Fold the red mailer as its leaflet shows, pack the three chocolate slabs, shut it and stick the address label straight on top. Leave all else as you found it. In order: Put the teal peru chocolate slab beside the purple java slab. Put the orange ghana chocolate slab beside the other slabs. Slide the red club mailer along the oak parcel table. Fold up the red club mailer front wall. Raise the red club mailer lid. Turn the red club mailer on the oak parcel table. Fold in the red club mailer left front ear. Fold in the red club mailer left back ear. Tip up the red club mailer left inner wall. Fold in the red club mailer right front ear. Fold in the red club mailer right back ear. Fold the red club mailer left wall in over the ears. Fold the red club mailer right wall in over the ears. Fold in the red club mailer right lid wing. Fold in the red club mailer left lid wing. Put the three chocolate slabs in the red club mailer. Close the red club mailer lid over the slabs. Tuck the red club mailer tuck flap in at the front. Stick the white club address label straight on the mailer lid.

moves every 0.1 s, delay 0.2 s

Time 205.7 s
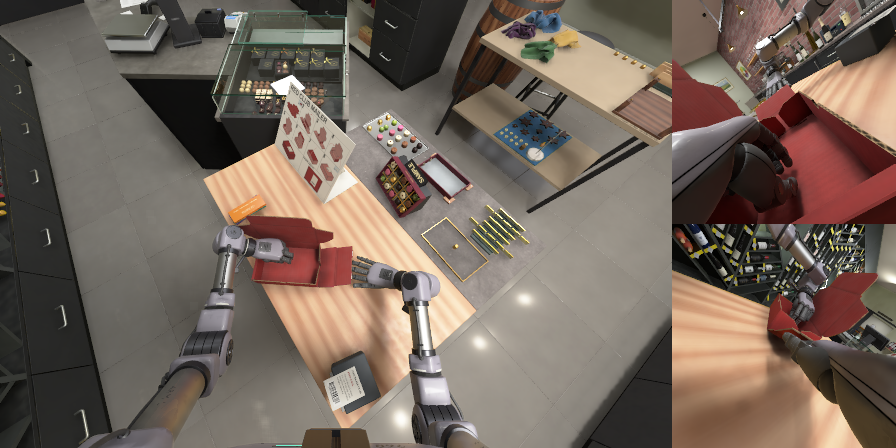C566 R529713285481598507408479535027t556604574i530640601m505653603r480645597l456622586e553655198 L449712305529596499404529501013t517465623i522436625m505437625r489460566l473462560e426648234 E500566

Lt497508503
Lt496509503
R502500499 Lt496510503 B501501500
R503500498 L505506497t496511502 B502502500
R503499497 L505506495t495512502 B502503499
R504499496 L506506494t494514502 B503504499
R505500495m500501499 L507506493 B505505499
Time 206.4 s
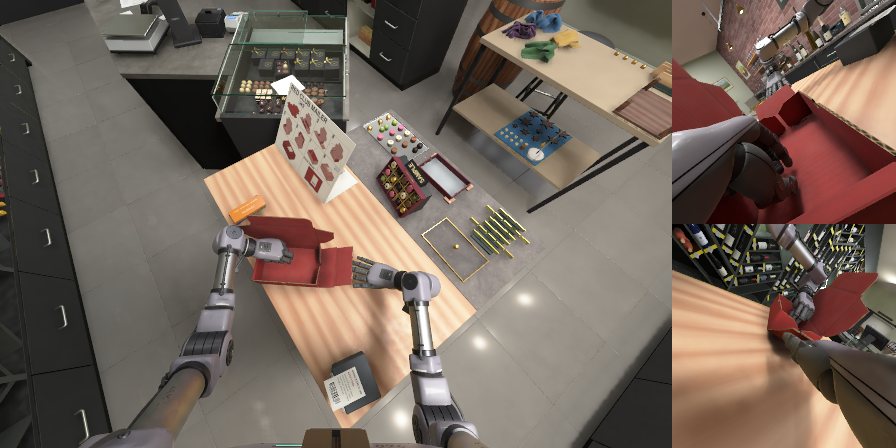C566 R529713285481598507408480535027t556604574i530640601m505653602r480645597l456622586e553655198 L449712304529596499404529501012t517464623i522436625m505437625r489460566l473462560e426648233 E500566

R506500495 L507506492t495515503 B506506498
R507500494 L508506491500499499500t495515503 B507507498
R508500492500499500500 L509507490t494516503 B508508498
R508500492 L509507489t494516502 B509509498
R508499491 L509507488t494517502 B509510497
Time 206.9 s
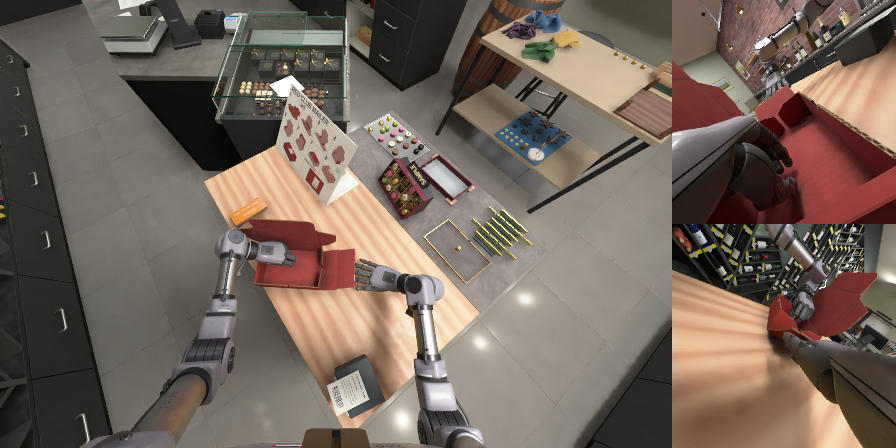C566 R532713282481598507408480535027t556604574i530640601m505654602r480645597l456622586e556655195 L452712301529596499404529500014t516466624i522436625m505437625r489460566l473462560e427650229 E500566

R509500490 L510507488500499500500t494518502 B510510497
R510500490500499500500 L510507488 B510511497
R511500491 L511507487t494519502 B511512497
R510500490 L510507486501499499500t493519502 B511512497
R510499489500499500500 L510507486 B511512497
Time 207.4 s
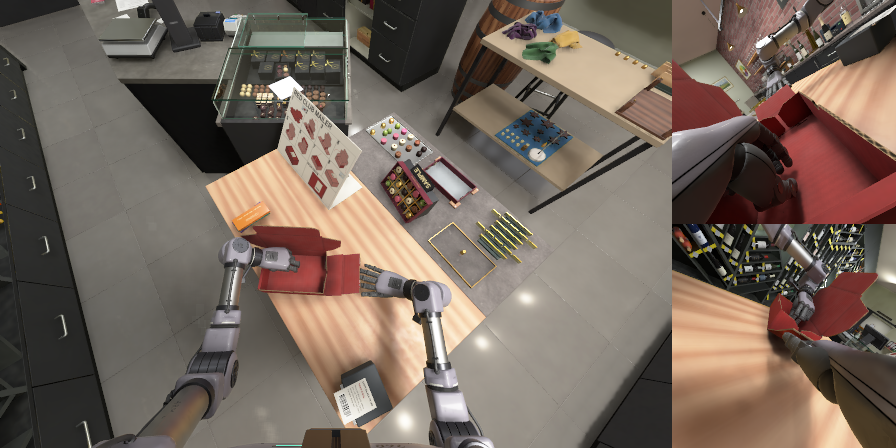C566 R536713277481598507408480533027t556604574i530640601m505653602r480645597l456622586e562654191 L456712296528596500404528499015t516467624i522436625m505437625r489460566l473462560e429652222 E500566

R511499489 L510507486t493520503 B511512497
R510500490 L510507487t494521503 B512512497
R510500490 L510507487500499500500 B512512497
R510500490500499500500m500501498 L510508487t493522502 B511512497
R510500490 L510508487 B510511497
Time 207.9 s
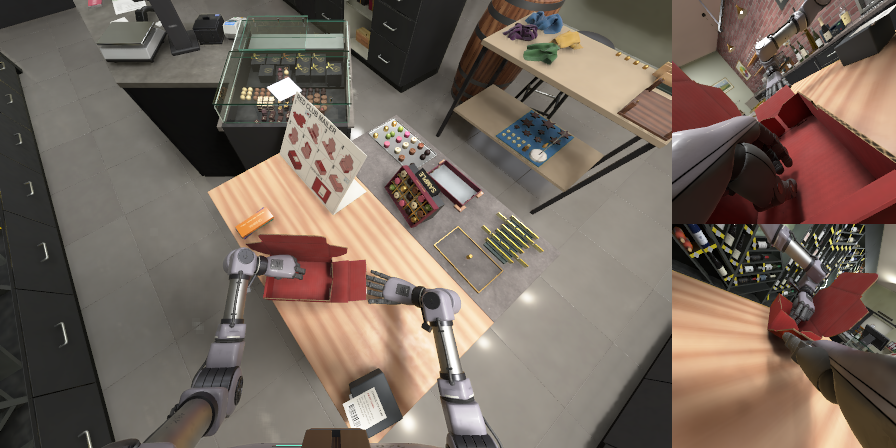C566 R542713272481598507408480532027t556604574i530640601m505653602r480645597l456622586e569652186 L462712289529596501404529499015t515467624i522436625m505437625r489460566l473462560e433654214 E500566

R509500490 L509508488t493523502 B510511497
R509500491m500500499 L509508488t493523502 B510510498
R509500492500499500500m500499500 L508508489500499499500 B509510498
R508500492m500501499 L507508490t493524502 B509509498
R507500493m500502498 L506508490 B508508498
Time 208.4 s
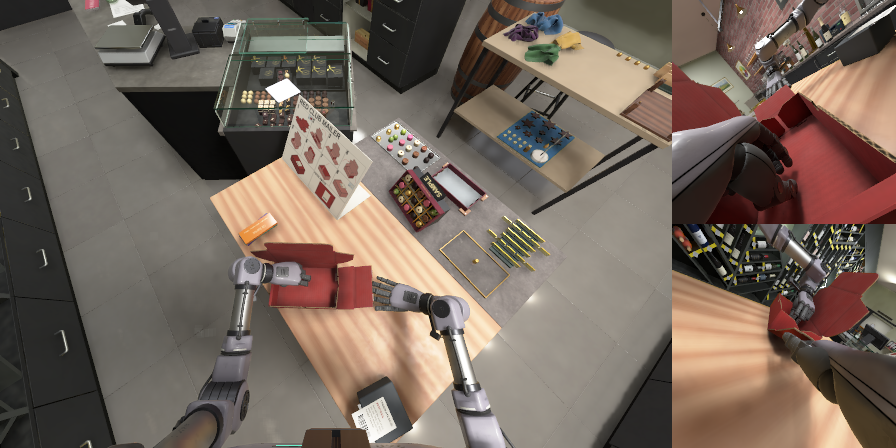C566 R547713266481598507407480532027t556604574i530640601m505653601r480645597l456622586e576649181 L467711283529596501404529498016t515467624i522436625m505437625r489460566l473462560e437655208 E500566

R506500494m500503498 L505508491 B507507498
R505500495500499500500m500501499 L504508493500500500500 B506506498
R504500495m500499501 L503508494 B505505498
R504499497 L503508495t494525501 B504504499
R503500498m500499501 L502508496 B502503500
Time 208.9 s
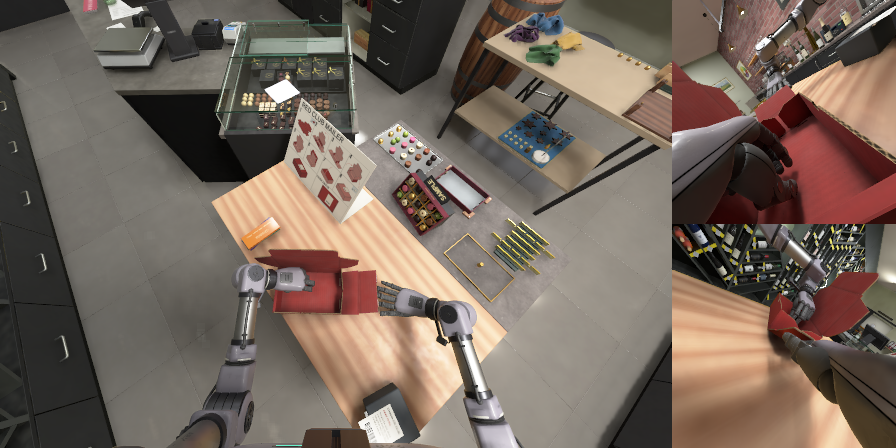C566 R551713263481598506407480530028t556604574i530640601m505655600r480645597l456622586e581647179 L470711279529596501404529496016t515467624i522436625m505437625r489460566l473462560e440655203 E500566

B501502500
R500500499
L498508498
hold
Rm500501500 Lt494523502
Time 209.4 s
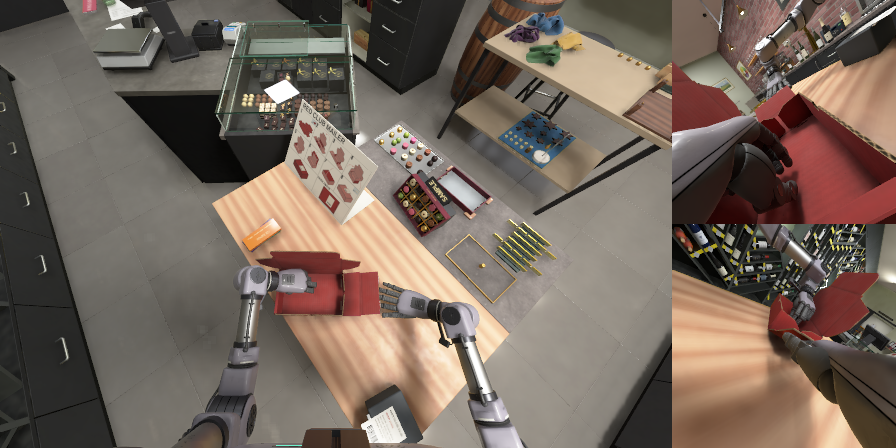C566 R552713262481598506407480530027t556604574i530640601m505652602r480645597l456622586e583646178 L472711278529596501404529496017t515469624i522436625m505437625r489460566l473462560e441655202 E500566

hold
hold
Rm500499501 L500500500
R500501500m500498502 L500501500t495522502
Rm500499501e497495502 Le499493502
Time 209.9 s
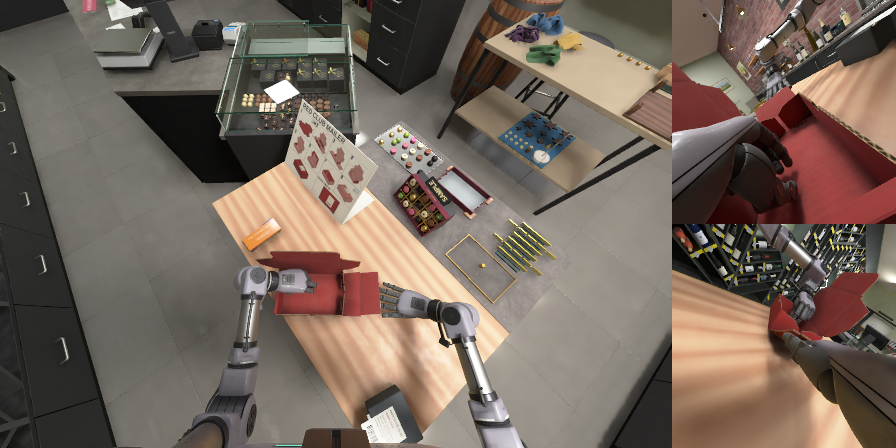C566 R552713262481598506407480530027t556604574i530640601m505653603r480645597l456622586e583646178 L472711277529596501404529496018t514470624i522436625m505437625r489460566l473462560e441655202 E500566

Rm500502498e494491504 Lt498512500e499488503
Rm500501498e493488505 Lt499511501e499484504
Rm500504495e493487506 Lt499509501e499483505
Re492486506 Lt500507501e499481506
Rm500502497e492485507 Lt500506501e499481507
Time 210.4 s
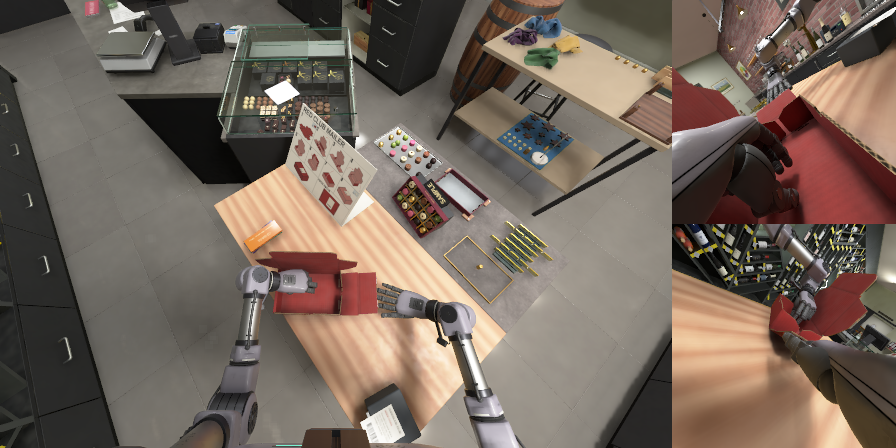C566 R552718262481598506407480530027t556604574i530640601m505652604r480645597l456622586e581648179 L472716278529596501404529496026t512477625i522436625m505437625r489460566l473462560e442656203 E500566

Re493485507 Lt500504501e499481507
Re494486507 Lt501503500e499482507
R500500499e495488506 Lt501502500e499484507
Rm500500501e496490505 L500504498t501501500e499488506
R500499499 Lt501500500e499491504
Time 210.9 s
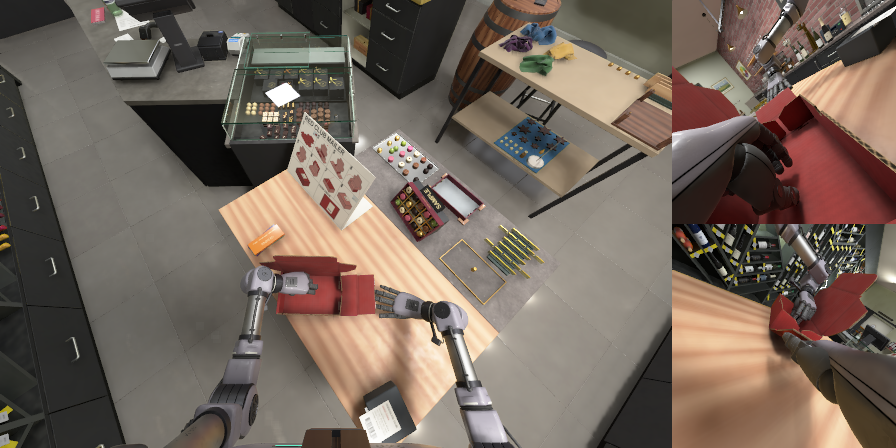C566 R552728262481598506407480530027t556604574i530640601m505654601r480645597l456622586e578650183 L472726278529596501404529497024t513476625i522436625m505437625r489460566l473462560e442656206 E500566

Lt502499500
Lt502498500
Rm500499500
Rm500499500 Lt502497500
R501500500m500500499
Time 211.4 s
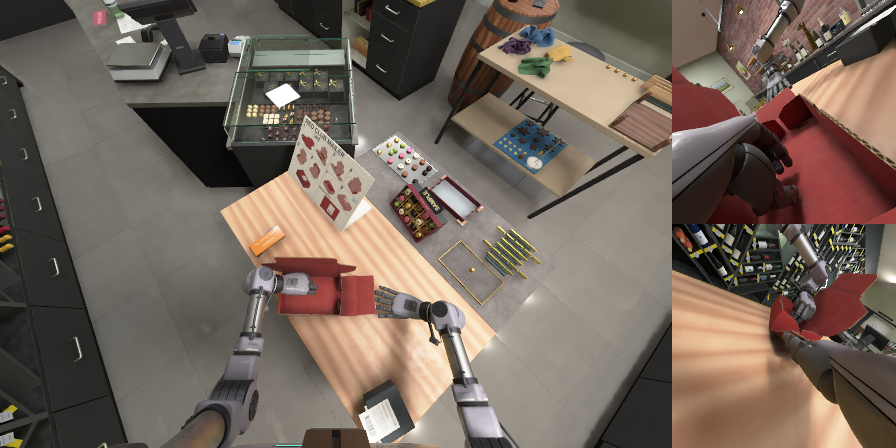C566 R552731262481598506407480530027t556604574i530640601m505653603r480645597l456622586e576650185 L471729278529596501404529497022t514474625i522436625m505437625r489460566l473462560e442655208 E500566

Rm500502497 Lt502497500
hold
Rm500502497 Lt502498500
Rm500502498
Rm500502498
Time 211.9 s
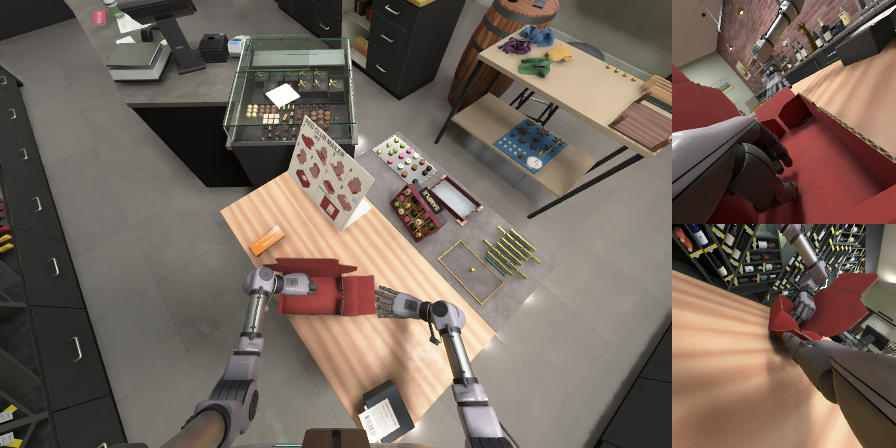C566 R552731262481598506407480530027t556604574i530640601m505653602r480645597l456622586e576650185 L471729278529596501404529497018t515470624i522436625m505437625r489460566l473462560e442655208 E500566

Rm500502498 Lt501500501
R500501500m500501499e498495503 Le500493503
Rm500500501e496491506 L500502499t500501501e500488506
Re495488508 Le500484509
Re495487509 Lt499502500e500483510
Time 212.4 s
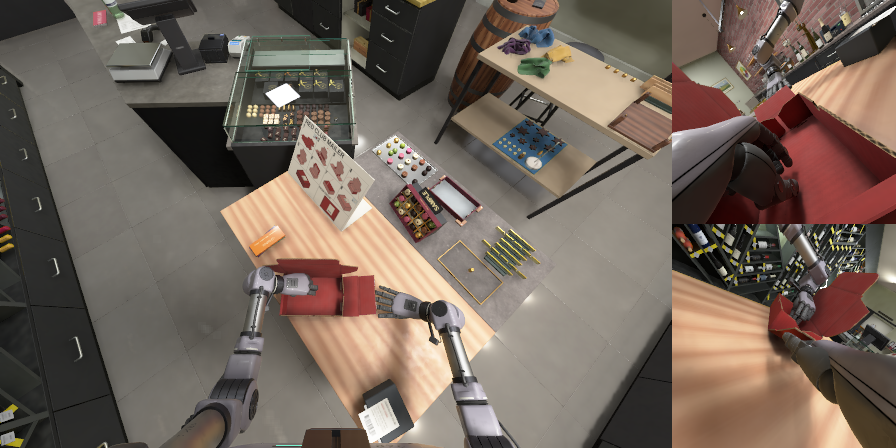C566 R552733262481598506407480530028t556604574i530640601m505654600r480645597l456622586e576651185 L472731278529596501404529497016t516468625i522436625m505437625r489460566l473462560e442656209 E500566

Re495485511 L501502499t498503500e500480512
Rm500501499e495484512 Lt498504500e500479514
Re495483513 Lt498505500e500478515
Rm500501498e496485512 L500501500e500480516
Rm500500499e497486511 Lt499505501e500481515
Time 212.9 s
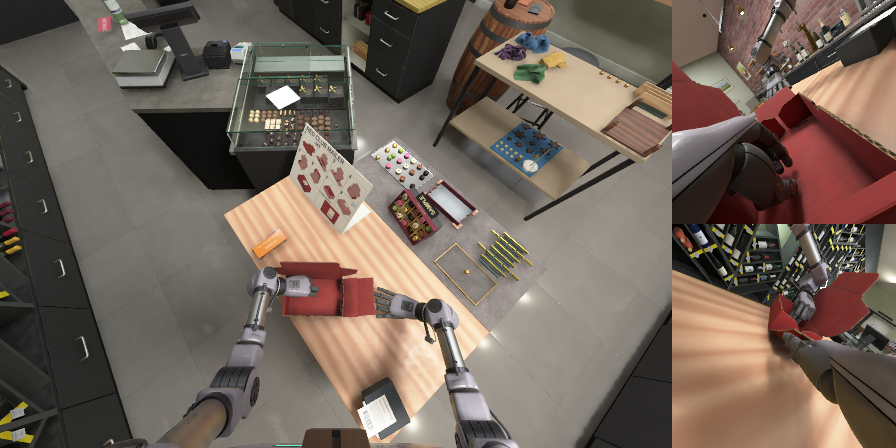C566 R552743262481598506407480530028t556604574i530640601m505654602r480645597l456622586e574653191 L472741278529596501404529496015t516467624i522436625m505437625r489460566l473462560e442656215 E500566

R500499500e497488509 Lt499505501e499484513
Re498491506 L500500500e500489510
Rm500500499 Lt499505501e500494505
Rm499500500
R500499499m500499501
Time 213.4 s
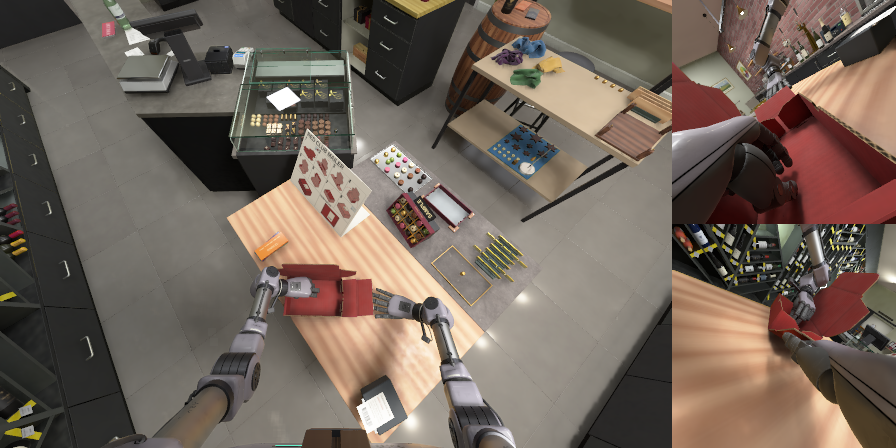C566 R552750262481598506407480530027t556604574i530641601m505653602r480645597l456622586e572653197 L472748278529596501404529496017t515469624i522436625m505437625r489460566l473462560e441654222 E500566

Rm500501499
Rm500501500
hold
L500501499t500504501
R501500499 L501501498t500504502 B501501500
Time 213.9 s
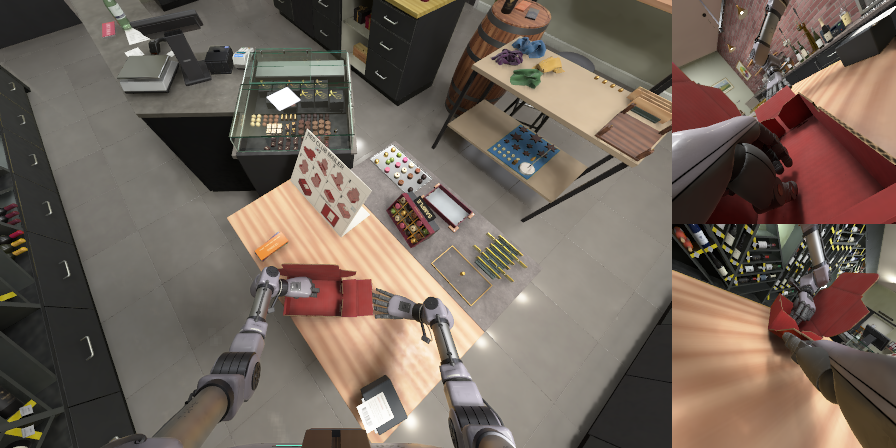C566 R552749262481598506407480530028t556604574i530641601m505654602r480645597l456622586e572653197 L472748278529596501404529496018t515469624i522436625m505437625r489460566l473462560e441653222 E500566

R503500498m500499501 L502501497 B502502499
R504500497 L503501496 B503504499
R505500495 L505501494t500505501 B504505499
R504500495m500500499 L506501493500499500500 B506506498
R506500495500499500500m500501498 L507501492 B507507498
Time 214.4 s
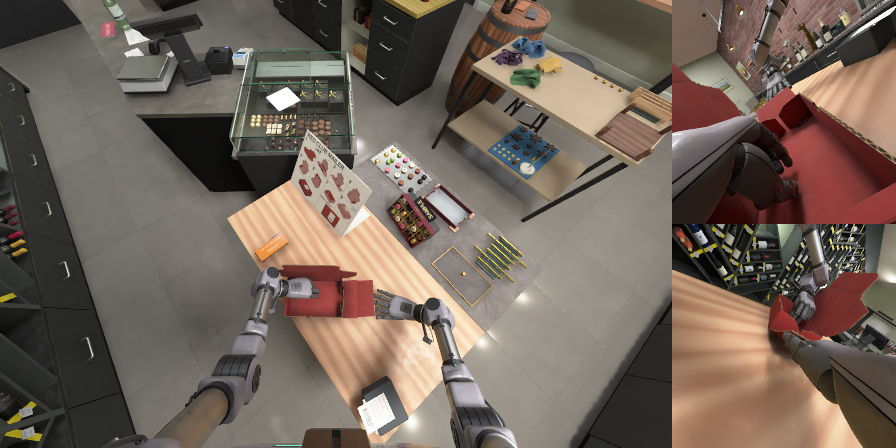C566 R553749261481598506407480530027t556604574i530641601m505652604r480645597l456622586e573653196 L473747277529596501404529496017t515469625i522436625m505437625r489460566l473462560e442654221 E500566

R507499494m500502497 L508501492 B507508498
R508500493m500503496 L508502491t500505500 B508509498
R509500492 L509502490 B508510497
R509500492 L509501489500499499500 B509510497
R509500490500499500500 L510501488 B510511497
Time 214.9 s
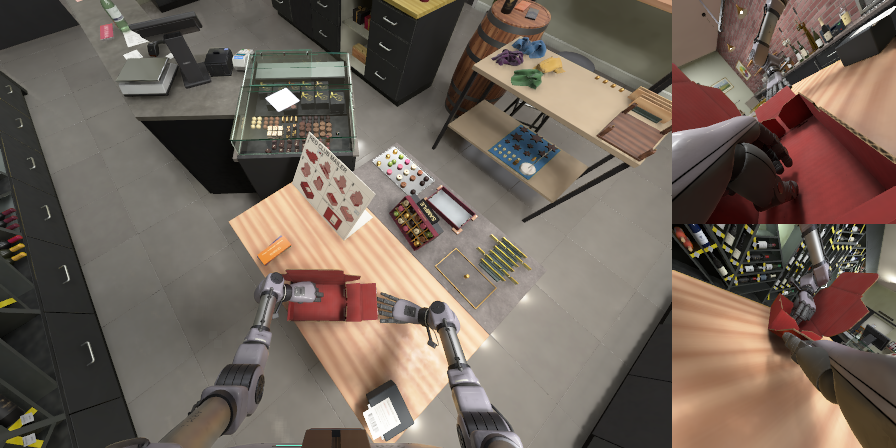C566 R557750258481598506406480529027t556604574i530641600m505653602r480645597l456622586e576652194 L476747273529596501404529496018t515469624i522436625m505437625r489460566l473462560e445654215 E500566

R511500491m500502498 L511501488500499500500 B511512497
R511499491 L511501488t499504501 B511512496
R511500490500499500500m500501499 L511501487 B510512496
R511500490m500500501 L512501487 B511512497
R510500490 L511501488500499499500t499503501 B511512497
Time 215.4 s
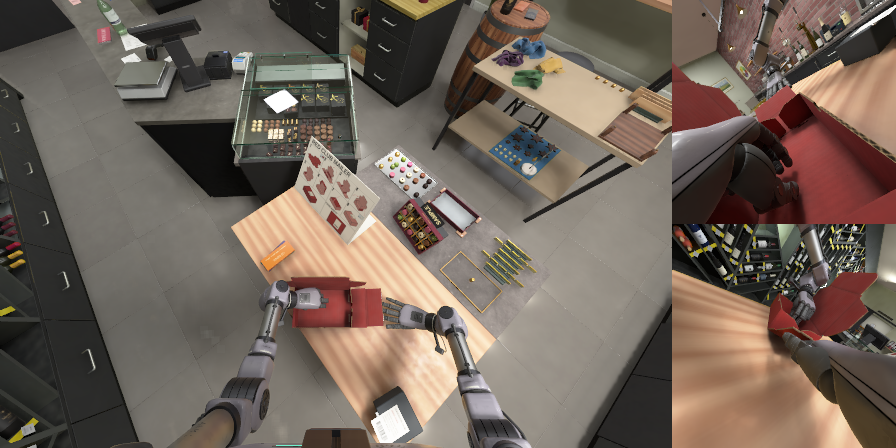C566 R563749253481598506406480528028t556604574i530641600m505655600r480645597l456622586e580650191 L481747267529596502404529494019t515470624i522436625m505437625r489460566l473462560e448655209 E500566

R511500491500499500500m500499501 L511501488 B511512497
R511500491m500498501 L511501488500499500500 B511512496
R511500491m500498501 L512501489t500503501 B510512497
R510500491m500501499 L511501490 B510511497
R509500492500499500500m500501500 L510502489500499499500 B509510497
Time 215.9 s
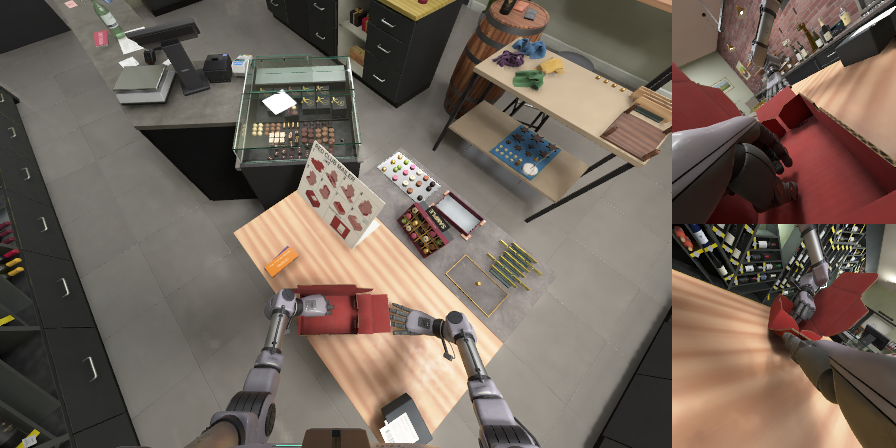C566 R568749248481598506406480527027t556604574i530641600m505652603r480645597l456622586e585648189 L487747261529596502405529493019t515470625i522436625m505437625r489460566l473462560e453655202 E500566

R509500493 L510501490t500503500 B509510497
R509500493m500501499 L509501491 B508509497
R508500494m500500499 L508502492 B507508498
R507500495m500500499 L507501493500499500500t500502501 B506507498
R505500495500499500500m500502498 L506501494 B505506498
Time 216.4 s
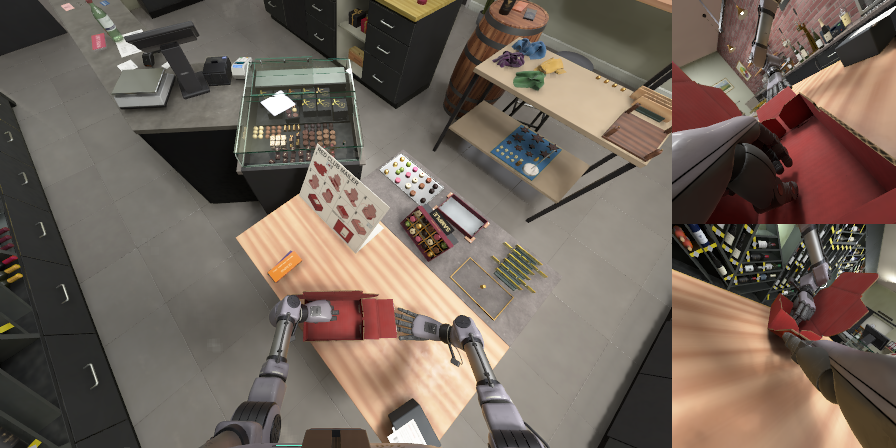C566 R573749244481598506406480526027t556604574i530641600m505653603r480645597l456622586e588647188 L492747256529596502405529492018t515470624i522436625m505437625r489460566l473462560e456654198 E500566

R504500495 L505501494 B505505499
R503500497m500502498 L504501496 B504504499
R503500498m500499500 L503501497
Rm500498502 B501501500
Rm500498501
